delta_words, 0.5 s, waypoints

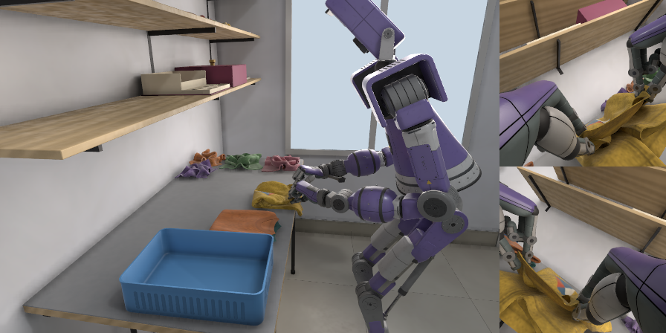R 174 528 1281, -72 67 -19, -65 -74 -18, 0, tips 14 38 126, 17 52 126, 6 45 63, -10 43 56. L 148 529 1159, -58 67 46, 52 74 -42, 0, tips 15 -37 126, 17 -53 126, 6 -45 62, -10 -43 55. Base. Camera 569, -1 32 95, 100 3 0

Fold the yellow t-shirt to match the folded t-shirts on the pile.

R left 14 up 56 away 3t503525490i503478490m500500500r500499501 L left 13 up 55 away 3 tipaway 0t502476490i504523489m500500500r500500500 B501500500
